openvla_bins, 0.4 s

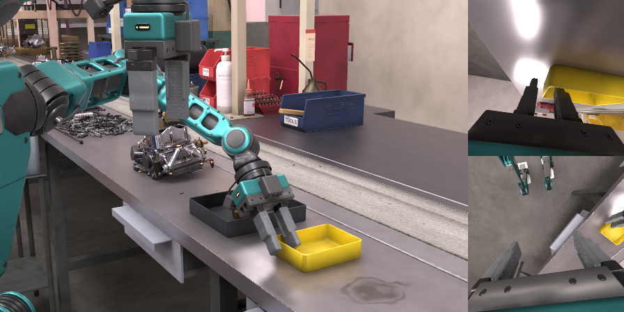R -86 -48 723, 1 97 24, 26 -24 94, 94. L 86 154 1039, 35 84 -41, 87 -13 48, 30. Camera 437, -1 -97 -24

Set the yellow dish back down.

128 128 128 128 128 128 255 127 103 123 128 128 128 82
